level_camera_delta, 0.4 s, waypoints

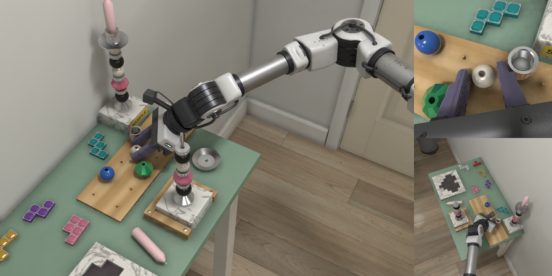R -154 948 801, -72 70 -2, -3 0 100, 35. Camera 977, 1 75 66, 100 -1 0

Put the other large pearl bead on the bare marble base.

R500503500500500500485
